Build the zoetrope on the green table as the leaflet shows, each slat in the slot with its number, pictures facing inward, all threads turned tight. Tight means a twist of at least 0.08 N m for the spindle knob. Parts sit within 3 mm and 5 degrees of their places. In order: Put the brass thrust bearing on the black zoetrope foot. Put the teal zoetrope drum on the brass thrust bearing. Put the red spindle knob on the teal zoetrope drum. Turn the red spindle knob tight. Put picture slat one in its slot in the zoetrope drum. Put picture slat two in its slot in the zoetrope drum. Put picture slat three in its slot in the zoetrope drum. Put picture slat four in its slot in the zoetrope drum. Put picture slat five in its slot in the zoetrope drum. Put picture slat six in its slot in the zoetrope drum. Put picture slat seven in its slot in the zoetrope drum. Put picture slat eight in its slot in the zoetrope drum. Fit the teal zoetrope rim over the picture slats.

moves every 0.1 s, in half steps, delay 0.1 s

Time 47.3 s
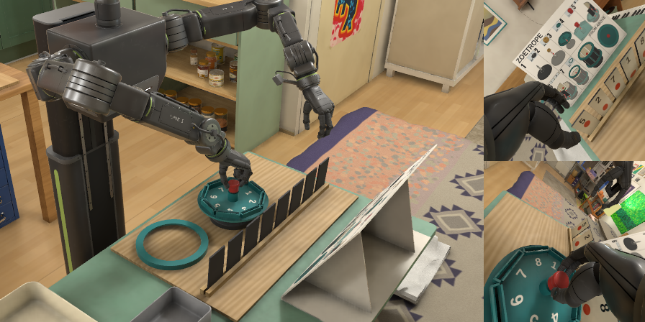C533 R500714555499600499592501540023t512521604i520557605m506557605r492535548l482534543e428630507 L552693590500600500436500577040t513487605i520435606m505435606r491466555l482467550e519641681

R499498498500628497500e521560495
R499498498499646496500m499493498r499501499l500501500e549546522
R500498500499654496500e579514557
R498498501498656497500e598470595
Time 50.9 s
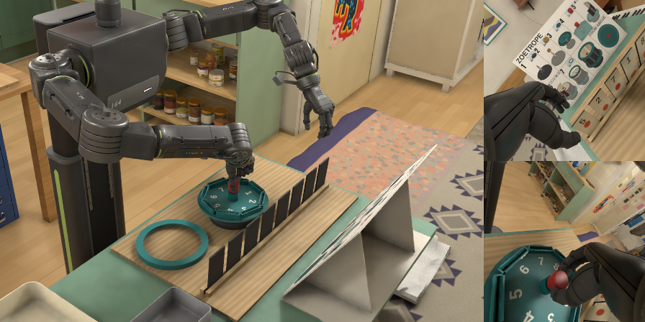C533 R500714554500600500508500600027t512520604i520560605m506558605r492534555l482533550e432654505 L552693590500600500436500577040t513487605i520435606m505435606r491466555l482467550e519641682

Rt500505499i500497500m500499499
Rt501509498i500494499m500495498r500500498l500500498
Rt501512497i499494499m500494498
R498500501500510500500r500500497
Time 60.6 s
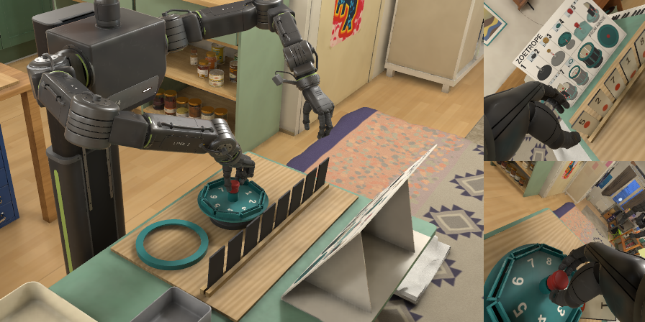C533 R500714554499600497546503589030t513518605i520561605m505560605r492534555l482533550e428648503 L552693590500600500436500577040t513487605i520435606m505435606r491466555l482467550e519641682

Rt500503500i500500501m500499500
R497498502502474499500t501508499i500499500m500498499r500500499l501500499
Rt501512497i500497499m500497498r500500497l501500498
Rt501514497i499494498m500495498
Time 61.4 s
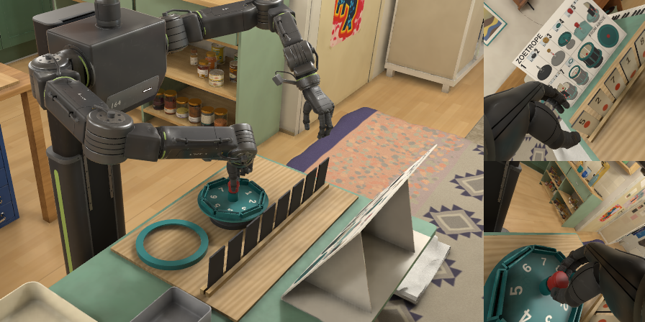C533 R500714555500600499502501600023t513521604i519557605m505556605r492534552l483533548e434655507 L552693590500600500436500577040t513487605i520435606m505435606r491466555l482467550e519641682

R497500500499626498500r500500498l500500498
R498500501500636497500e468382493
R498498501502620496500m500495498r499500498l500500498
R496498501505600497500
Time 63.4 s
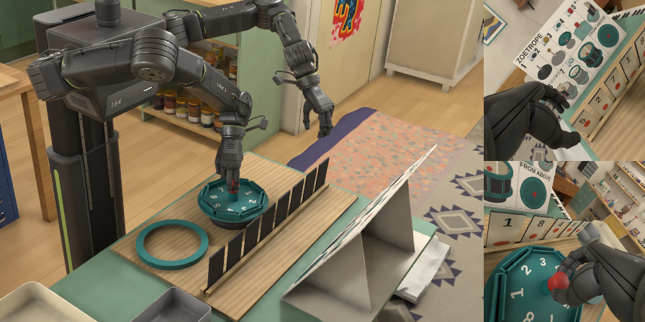C533 R500714554501600500486500401024t511520604i520557605m506557605r492536547l482535543e455625543 L552693591500600500436500577040t513487605i520435606m505435606r491466555l482467550e519641681

R496500501501484502500t501498500i500503500m500502499e498502494
R496500501501436502500t501498500i500503500m500503500e484508453
R497498502501392502500t501496500i500503500m500504500e468508420
R497498502500364500500r500500501l500500501
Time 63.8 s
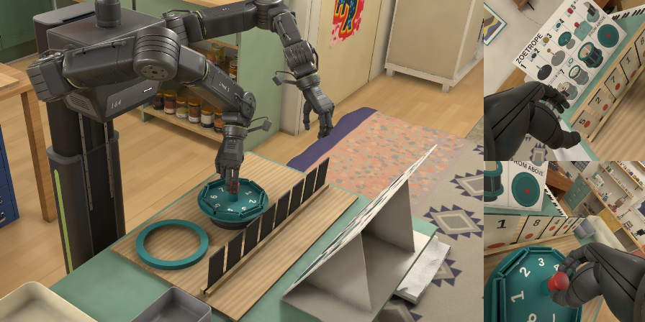C533 R500714554500600500488500401029t512518604i520560605m506559605r492535547l482535543e454625543 L552693590500600500436500577040t513487605i520435606m505435606r491466555l482467550e519641681

R497498502502352499500t500498500i500502500r500498503l500498504e444496403
R495498503502346499500r500499505l500499503e428522380
R495498503500346500500l501498503e413542366
R496498501500344500500t501501500r500500502l501499503
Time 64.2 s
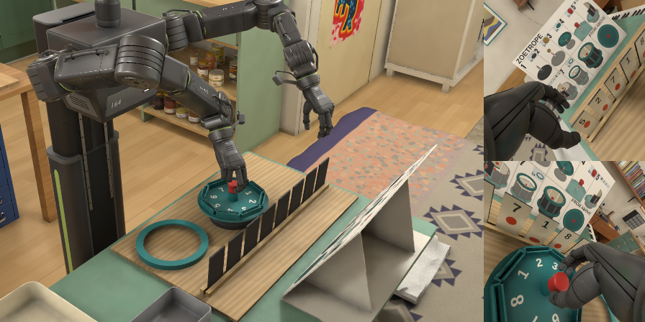C533 R500714554499600500559500420035t512515604i520562605m506563605r492534550l482533545e447624528 L552693590500600500436500577040t513487605i520435606m505435606r491466555l482467550e519641681

R496498498500346497500r500500502
R494498499502344499500e423512429
R493498500502358499500r500500502l500500501e446496457
R497496500502388496500l500500501
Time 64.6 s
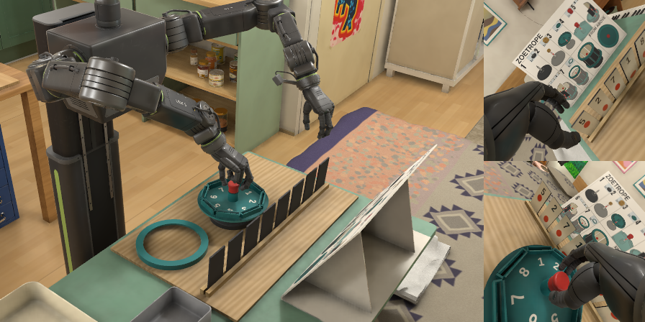C533 R500715555498600499600502501034t513516604i520563605m506563605r492534553l482532548e431629509 L552693590500600500436500577040t513487605i520435606m505435606r491466555l482467550e519641682

R499496498504418495500r500500502l500500501
R502496496502440496500e512456531
R503496498500448497500
R504496499500452497500
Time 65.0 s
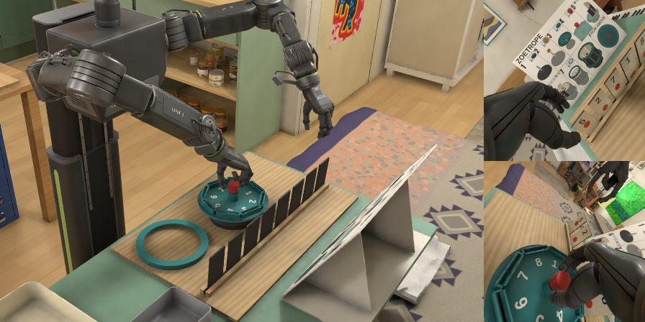C533 R499715555499600499589501546034t513516604i520563605m506563605r492534555l482532549e431623512 L552693590500600500436500577040t513487605i520435606m505435606r491466555l482467550e519641682

R501498502502444499500e471614437
R497498500501418502500
R494498495501390502500t500503500i500498500m500498500l500500501
R494498495503366500500t499500500i500496500m500496500
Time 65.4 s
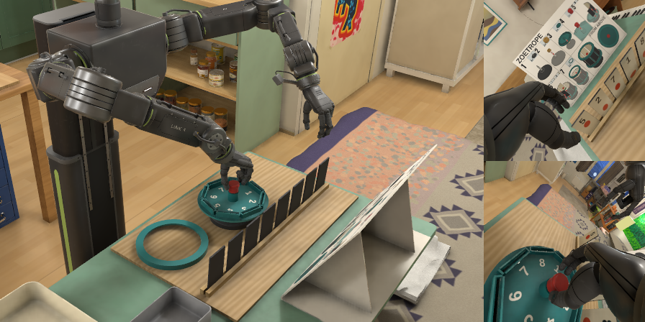C533 R500714555499600498574502568034t513516604i520563605m506563605r492534555l482532549e428635505 L552693590500600500436500577040t513487605i520435606m505435606r491466555l482467550e519641682

R494498499504360499500m500496500
R495498503506392498500t500499500i500496500m500496500
Rt500501500i500501500m500501500
Rt500505500i500499500m500499500l500501499
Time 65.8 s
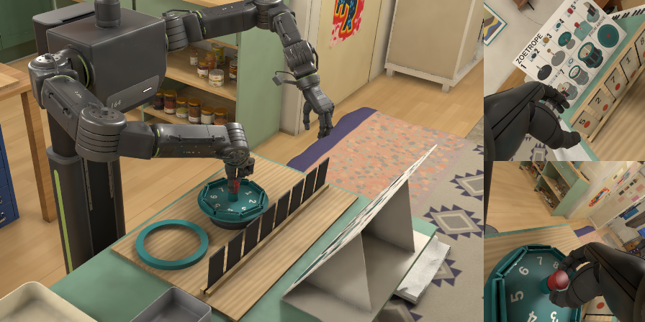C533 R500714555500600499509501600030t512516604i520559605m505558605r492534555l482532550e433655506 L552693590500600500436500577040t513487605i520435606m505435606r491466555l482467550e519641682

Rt501511498i499497499m500497499r500500498l501500498
Rt501513497i499494499m500494498l501500498
Rt500499500i500497500m500499500r500500501l500500501
R498498501500506500500t500502500i501500500r500500501l500500501
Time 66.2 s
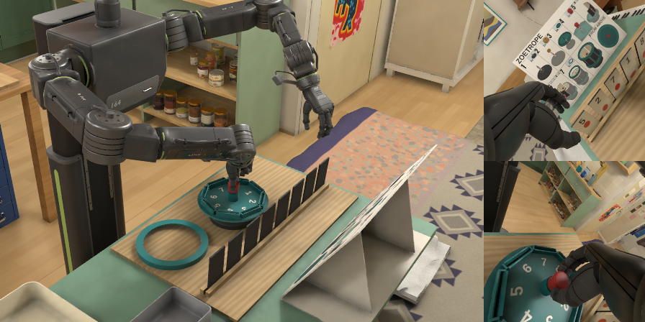C533 R500714554500600500502500600024t513521604i519558605m506558605r492534554l483532549e434656507 L552693590500600500436500577040t513487605i520435606m505435606r491466555l482467550e519641682

R498498501498546501500t501507499i500498500m500497500r499500500l500501500e479480483
R497500500497590500500t501515497i499496499m499495499r500500497l500500498
R497500500497624500500t501516496i499495499m499494498e448428468
R497498502500636497500i499493498m500493497l501500498e467384491
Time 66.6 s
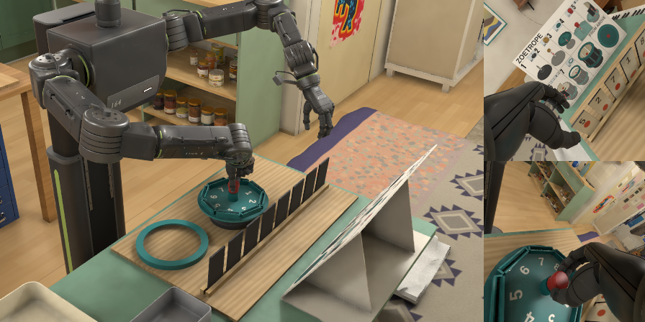C533 R500714554499600499520501598024t513521604i520557605m505557605r492534554l482533549e431653505 L552693590500600500436500577040t513487605i520435606m505435606r491466555l482467550e519641682

R497498502502622496500r500500498l501501498
R497498502505600497500m500493498r500500498
R494498502504582499500t501515496r500500498l500500498e521396547
R494498502504572499500e506464515
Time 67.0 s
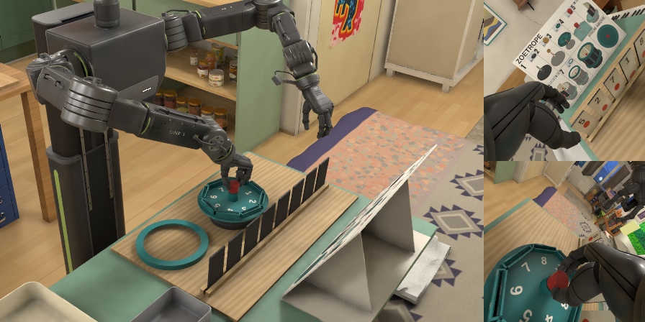C533 R500714554500600498581501559023t512521604i520557605m505556605r492534551l483534546e429629508 L552693590500600500436500577040t513487605i520435606m505435606r491466555l482467550e519641681

R494500502503578500500i499494499r500500498l500500498
R496498501500602497500
R497498500499620496500e520562493
R500496500499618496500t505513496i499493498m500491497r499501498l500501499
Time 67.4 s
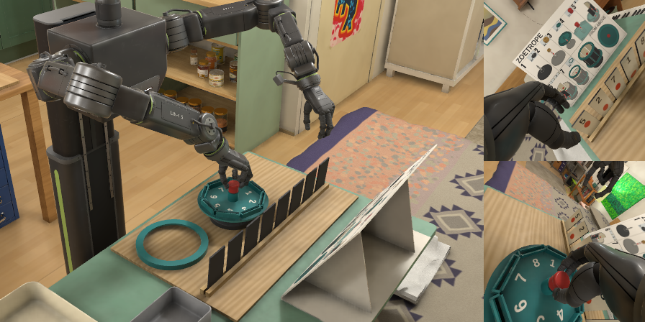C533 R499714555498600499596502527023t510522604i520557605m505558605r492534549l482533544e428631507 L552693590500600500436500577040t513487605i520435606m505435606r491466555l482467550e519641682

R500496500499602496500
R500498500499588496500e549514534
R498498501499582498500e551492545
R498498501499580498500e556472559
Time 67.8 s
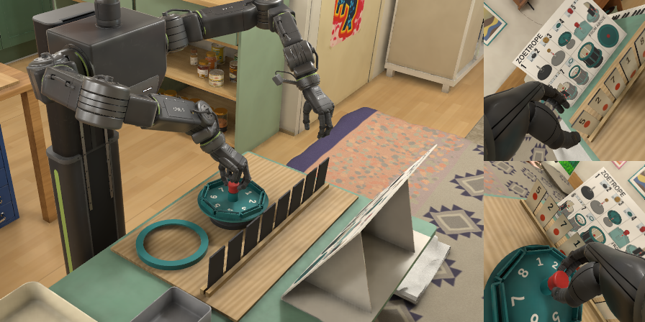C533 R500714554500600500593500464023t512521604i520557605m505557605r491535548l482534543e436637510 L552693590500600500436500577040t513487605i520435606m505435606r491466555l482467550e519641682

R498498501498578501500e558470565
R498498501498578501500e556468569
R498498501498578501500e552466574
R498498501500580500500e549462580
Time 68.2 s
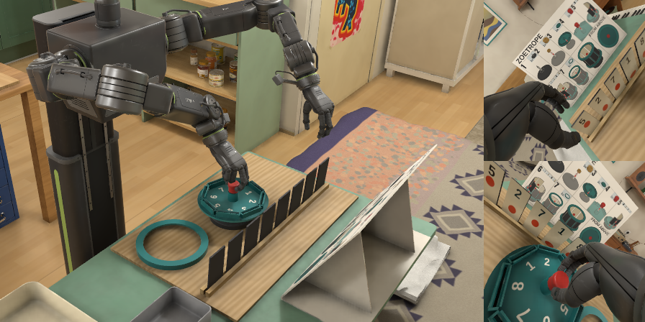C533 R500714555500600500571500429023t512521604i520557605m505557605r491535548l482534543e444632520 L552693590500600500436500577040t513487605i520435606m505435606r491466555l482467550e519641682

R497496502500580500500e544462584
R498496501498580501500e540476574
R498496501498578501500e536490565
R498496501498578501500e532492563
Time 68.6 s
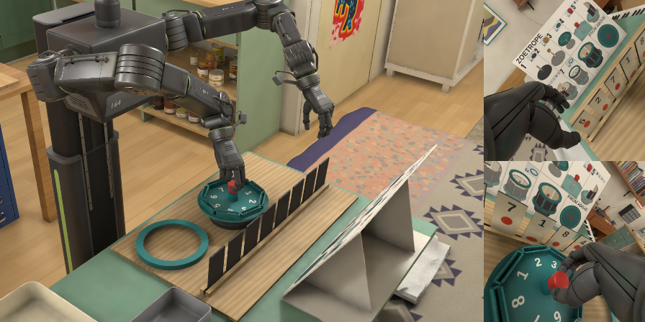C533 R500714555500600500540500408023t512521604i520557605m505557605r491535548l482534543e449627529 L552693590500600500436500577040t513487605i520435606m505435606r491466555l482467550e519641681

R498496501500578500500e530490567
R497498502500578500500e527488569
R497496502500570500500e522490563
R497496502500548500500t505515497m500493498r500501499l500501499
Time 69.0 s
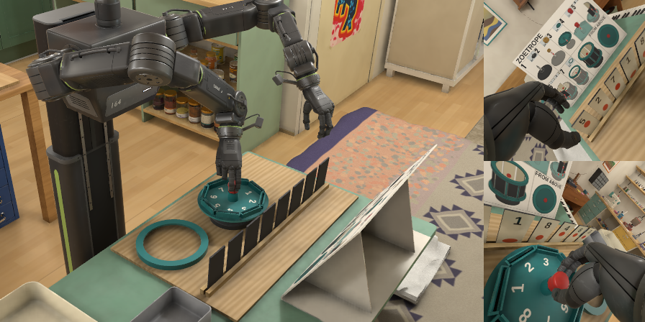C533 R500714554500600500495500400023t510521604i520556605m505557605r491535548l482534543e454625542 L552693590500600500436500577040t513487605i520435606m505435606r491466555l482467550e519641681

hold
hold
Rt508515497i499494499m499492497r500501500
R497498500500500500500
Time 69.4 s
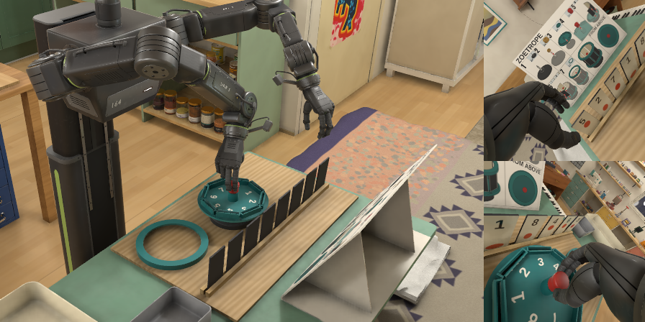C533 R500714555500600500480500402023t509522604i520556605m506557605r491535547l482535542e455625544 L552693590500600500436500577040t513487605i520435606m505435606r491466555l482467550e519641681

hold
hold
Rt509515496
hold
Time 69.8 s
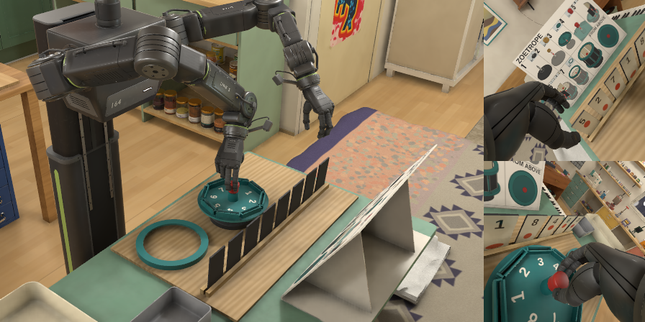C533 R500714555500600500480500402022t510522604i520557605m505557605r492536547l482535542e455624544 L552693590500600500436500577040t513487605i520435606m505435606r491466555l482467550e519641681

Rt508513497m500493498
Rt503505499i499498499m500497499
Rt499500500i500501500m500501500
Rt500499500m500501500
R497498500t500499500i500502500m500502500
R496484501t501498500i500503500m500502500
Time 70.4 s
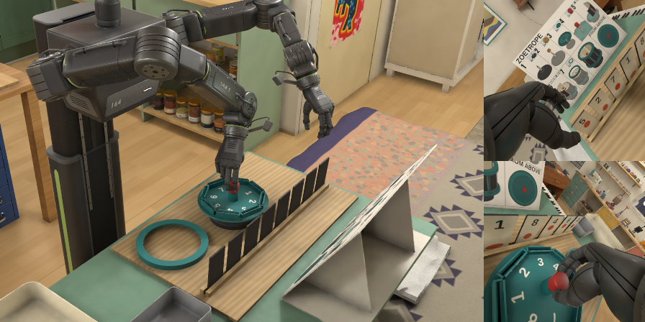C533 R500714555500600500480500402026t509520605i520558605m505559605r492536547l482535542e455625544 L552693590500600500436500577040t513487605i520435606m505435606r491466555l482467550e519641681

R497466500t503502500i500499500m500498500r500498506l500498505e491476504
R509450496500486500500t503505499i500499500m500498499r500498508l501497508e486470498
R526444489500468500500t503510498i499496499m500495498r500498506l501498506e484474487
R551456482500442500500t501503500i500497500m500497500r500500504l500499504e484498463
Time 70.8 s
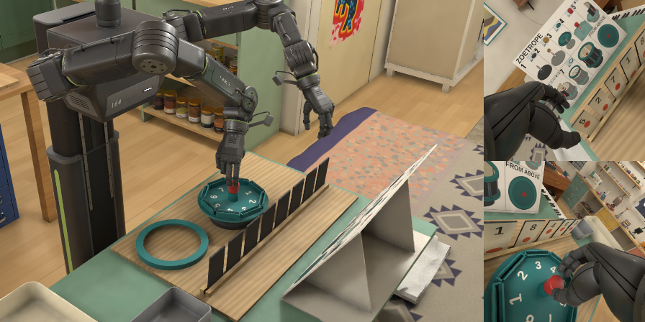C533 R501708554500600500485500401021t512524604i520558605m505557605r492534554l482533549e453621544 L552693590500600500436500577040t513487605i520435606m505435606r491466555l482467550e519641681

R574474473500420500500t501501500i500499500m500499500l500500501e485530437
R587492468500404500500t500496501i500501501m500501501r500500501e487550426
R596498462500396497500t500499500i500501500m500500501e487550429
R598502463500394497500t500505499i499497499m500497499r500500499l500500499e484548435
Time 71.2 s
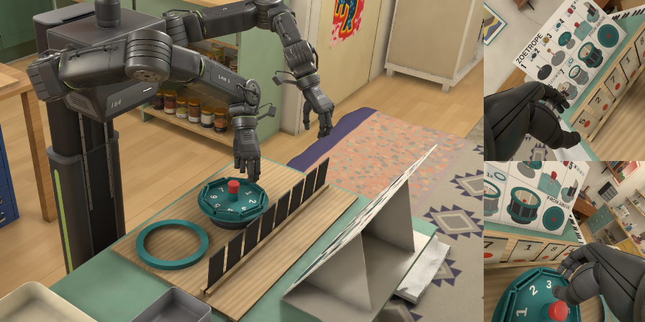C533 R512705551499600500524500403020t513524604i520557605m505556605r492534555l482533550e452623537 L552693590500600500436500577040t513487605i520435606m505435606r491466555l482467550e519641681

R595502465500394497500t500500501i500499500m500499500r500500501l500501500e484558435
R583500469499406498500t501505499i500497500m500498499r500500499l500500499e485566440
R568502472498424497500t500498501i500502501m500501501r500500501l500500501e486566449
R544502479499450496500t500498500i500499500e490550465
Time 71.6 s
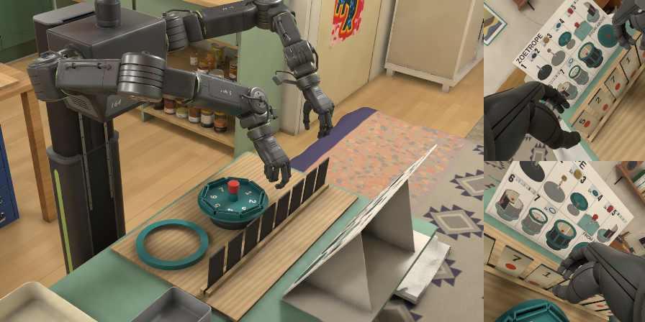C533 R527705546498600500571501429015t513527604i520555605m505554605r492534555l482533550e449631527 L552693590500600500436500577040t513487605i520435606m505435606r491466555l482467550e519641682

R522500487499472496500e492530479
hold
hold
hold
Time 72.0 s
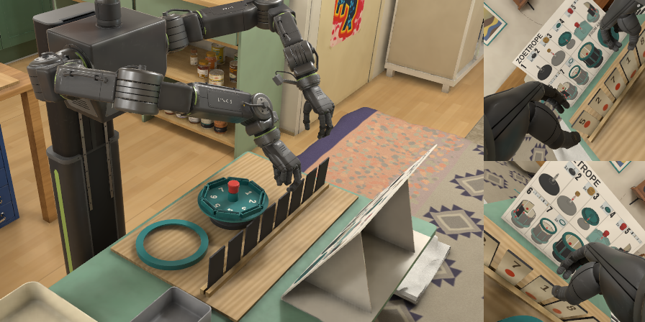C533 R531706543500600500582500442018t513524604i520554605m505555606r492534556l482533550e448637523 L552693590500600500436500577040t513487605i520435606m505435606r491466555l482467550e519641682

R497500500
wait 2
R497524500
R498548501501500502500
R498568501
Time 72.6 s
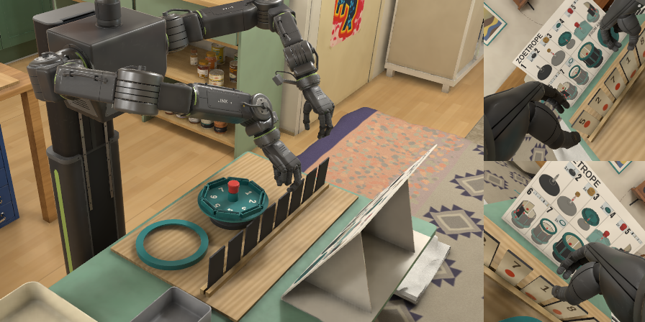C533 R532707543500600500582499443018t512524604i520554605m505555606r492534556l482533550e448639523 L552693590500600500436500577040t513487605i520435606m505435606r491466555l482467550e519641682

R497570500t500502500i500498500m500497500
R496552501502500499500t500504500i500496500m500494500
Rt500504500i500496500
Rt500504500i500496500m500494499
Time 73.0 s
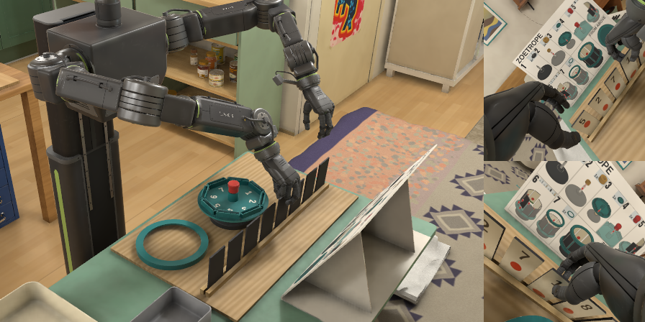C533 R532717543499600500582501442015t513525604i520553605m505553606r492534556l482533550e450644523 L552693590500600500436500577040t513487605i520435606m505435606r491466555l482467550e519641682

Rt500504500i500496500m500494499
R497500500t500504500i500496500m500495500
Rt500504500i500495500m500495500
Rt500504500i500495500m500496500
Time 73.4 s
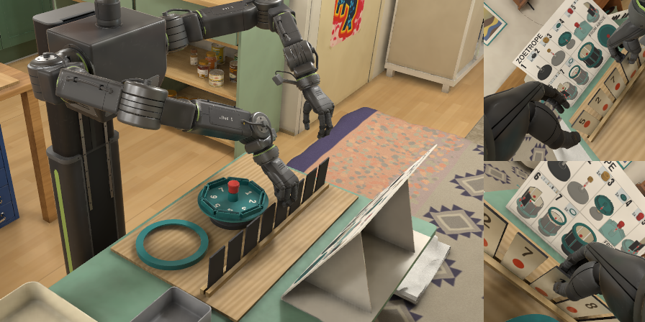C533 R532718544500600501582500442004t513530604i520548605m505546605r492534556l482533550e450645523 L552693590500600500436500577040t513487605i520435606m505435606r491466555l482467550e519641682

Rt500499500i500495500m500500499
Rt500505498i500499499m500497498r500500499l501500499
Rt501512496i499497498m499495497r500500497l501500498
R497496500t502517494i498496497m499493497
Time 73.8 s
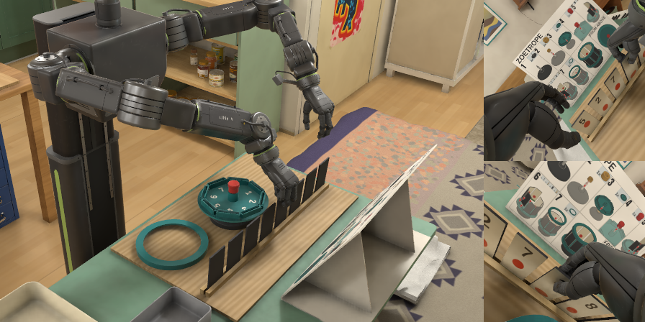C533 R532718544500600501582500442001t513530604i520544605m506544605r492534555l482533550e450645523 L552693590500600500436500577040t513487605i520435606m505435606r491466555l482467550e519641682

R497478500i498495497l501500498
R494456502t502514495i498494498m500492497r500500498l501500498e496470501
R481426511m500492496r500500498
R469406522500496500500i499493498r500500498l500500498
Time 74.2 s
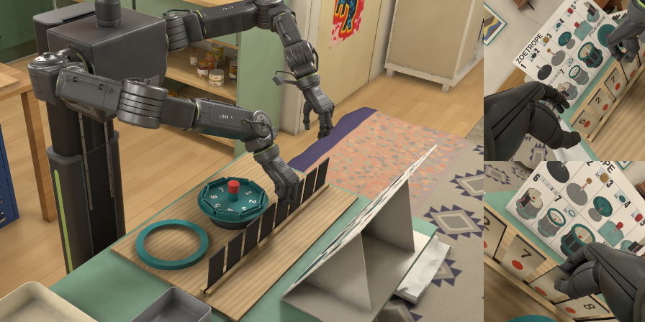C533 R532715544500600501582500443000t513533604i519545605m506544605r492534552l483533547e449642523 L552693590500600500436500577040t513487605i520435606m505435606r491466555l482467550e519641682

R467406533500480500500
R473420541500460500500t501514495i499493497r500500498l500500498
R486444546500436500500e476474480
R496460549500416500500e479486481
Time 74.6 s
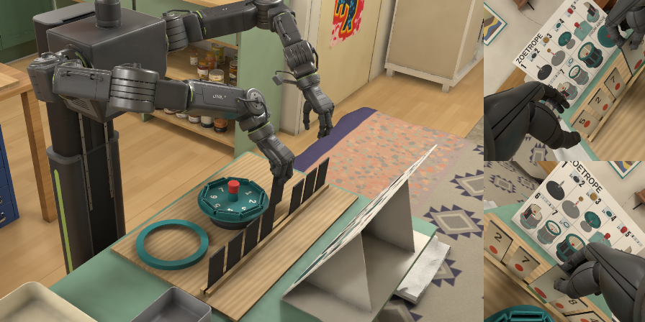C533 R528703548500600500586500449000t513532604i519545605m506543605r492534551l483533546e445635521 L552693590500600500436500577040t513487605i520435606m505435606r491466555l482467550e519641682

R503472549500406500500r500501498l500501498
R502476552500400500500
R497480561502400499500
R487486568503402498500
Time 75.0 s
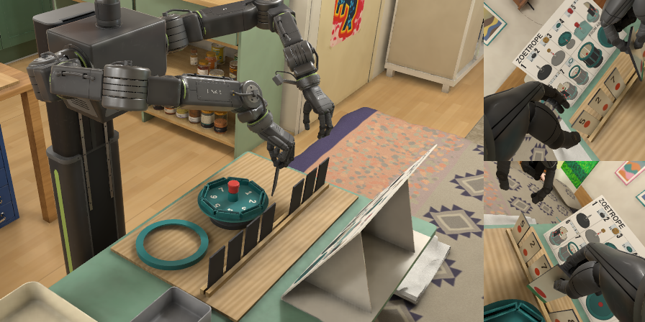C533 R528697556499600500600501493000t513532604i519545605m506543605r492534549l482534544e443633518 L552693590500600500436500577040t513487605i520435606m505435606r491466555l482467550e519641682

R468498559510410498500t500514494r499501499l500501500
R450510540518418497500
R439518514526436499500
R439520494529452499500
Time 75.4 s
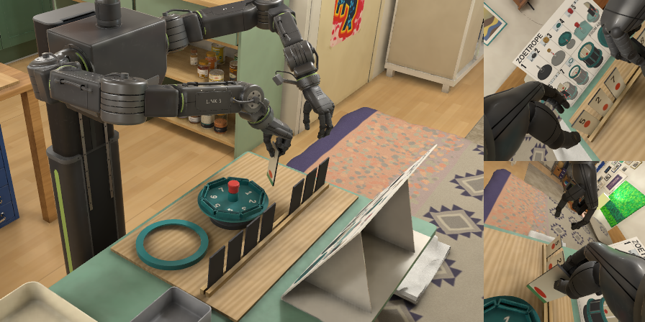C533 R524696565499600502591500542000t513532604i519545605m506543605r491535548l482534543e441640514 L552693590500600500436500577040t513487605i520435606m505435606r491466555l482467550e519641682

R456514487523472501500
R473508490
hold
hold
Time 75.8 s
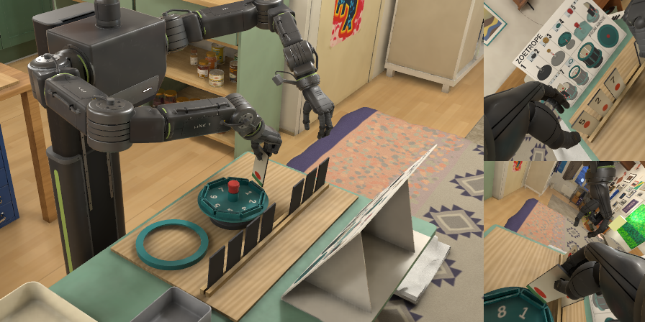C533 R517699565497599514580493559000t513532604i519545605m506543605r491535548l482535543e435650508 L552693590500600500436500577040t513487605i520435606m505435606r491466555l482467550e519641682

hold
hold
R497500500502498499500
R494500499501490494500e500504500
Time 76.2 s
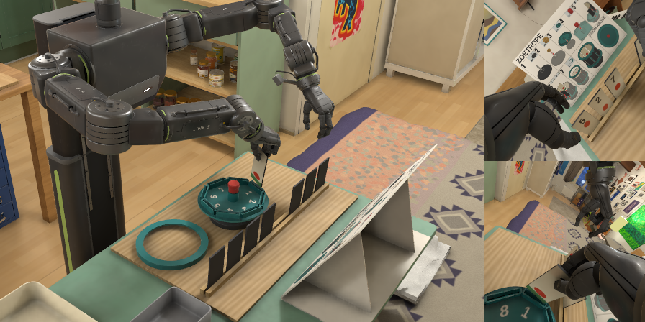C533 R517699565497599515580493560000t513532604i519545605m506543605r491535548l482535543e435650508 L552693590500600500436500577040t513487605i520435606m505435606r491466555l482467550e519641682

R492502499500482493500
R492504499500484493500
R493504497
R496508498
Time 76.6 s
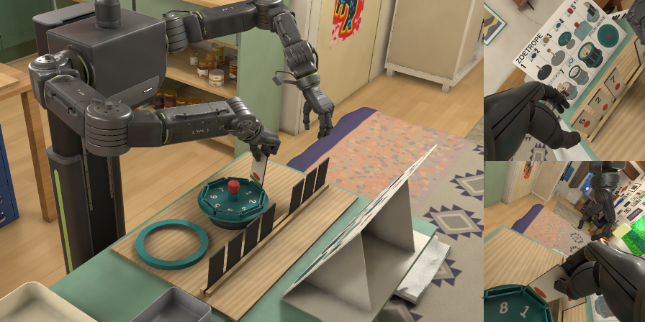C533 R516700564499599515575491566000t513532604i519545605m506543605r491535548l482535543e434652507 L552693590500600500436500577040t513487605i520435606m505435606r491466555l482467550e519641682

R497510500
R499512498
R499510496
R499506496499500498500
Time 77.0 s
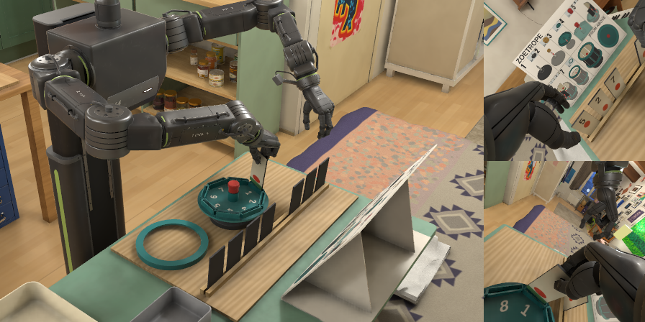C533 R516702564499599515574490566000t513532604i519545605m506543605r491535548l482535543e435653507 L552693590500600500436500577040t513487605i520435606m505435606r491466555l482467550e519641682

R498504497496500498500
R494504502491500494500
R492506506489500491500
R488506511488500489500
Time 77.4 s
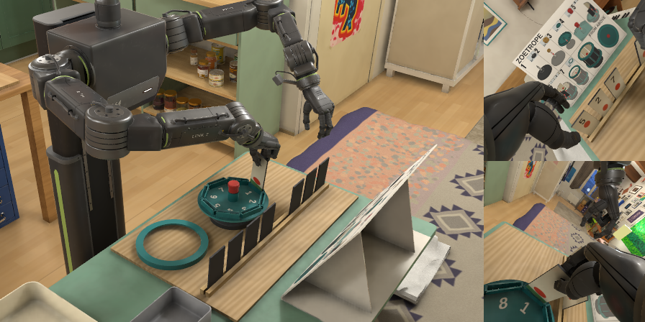C533 R516703564501599513574491566000t513532604i519545605m506543605r491535548l482535543e434653507 L552693590500600500436500577040t513487605i520435606m505435606r491466555l482467550e519641682

R488506511488500489500
R489506512489498491500
R491506511490498492500i499495498r500501499l500500499
R493506507
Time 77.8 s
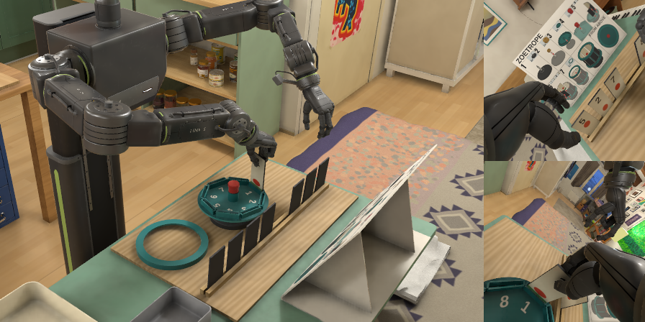C533 R515704566507600506573491567000t513532604i519545605m506543605r491536547l482535543e434650507 L552693590500600500436500577040t513487605i520435606m505435606r491466555l482467550e519641682

hold
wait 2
Rt500513496
R497500500500502500500t500506498i500497499m499497498
Rt500500499i500501500m500501500
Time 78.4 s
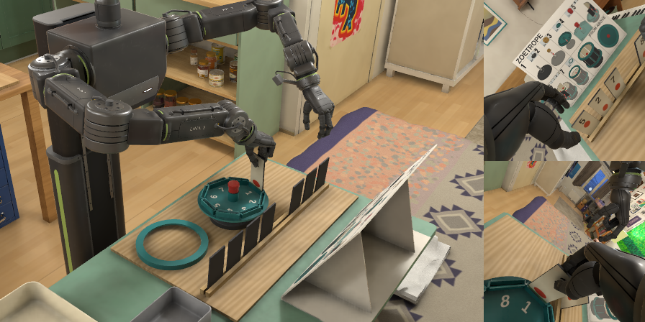C533 R515705566508600504573492568000t513532604i519545605m506543605r491536547l482535542e434650507 L552693590500600500436500577040t513487605i520435606m505435606r491466555l482467550e519641682

Rt500499500
R498494501t500499500i500502500m500502500 L498500497t500497500i500504500m500503500
R498478501t500498500i500502500m500502500 L495510482500494500500t500491500i500506500m500509500
R496458498t500497500i500504500m500503500 L495524462500484500500t500489500m500506500
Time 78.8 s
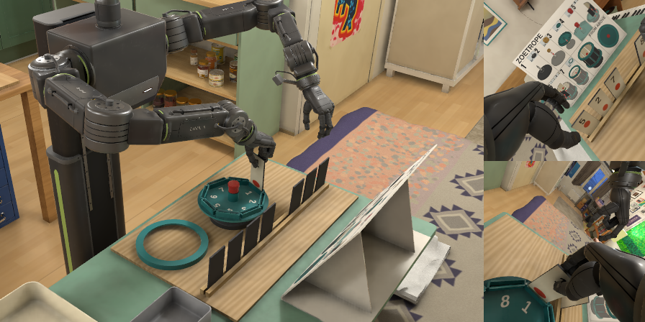C533 R515705566508600504574492567003t513530604i520547605m506545605r491536547l482535542e434649507 L552693590500600500436500577039t513487605i520435606m505435606r491466555l482467550e519641682

R491432480500508500500t500493500i500507500m500509500r500500501l500500502e484462492 L492546430500472500500t500495500i500506500m500506500
R483416455500520500500t500495500r500498505l500499502e465446481 L490562406502462499500t500496500i500506500m500504500
R472432415500542503500r500499504l501498505 L489562405502462499500t500498499i500503499m500503499
R461460378500560503500i500502500r500498506l501499503 L490552419500468497500t501492498i500504499m500505498r500500499l501500498
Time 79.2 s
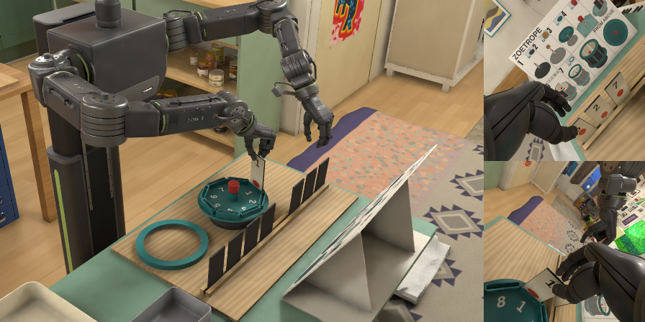C533 R514695562508600503577492563016t513525604i520553605m506554605r491535549l481534544e430642505 L552700580499600500425499566021t513478605i520444606m505444606r491466555l482467550e523642667

R454486354499574506500 L492532450499480498500t500499500i500502500m500501500r500500501l501500500
R450496345499578506500r500499504l500500501e408476460 Lt500496499i500504499m500503499r500500499l500500499
R450500342499580506500r500500502l500500501e410482466 Lt500492498i499506499m500504499r500500498l500500498
R450502342499580506500l500500501e416490471 L497502500t500502500i500499500m500499500r500500501l500500501
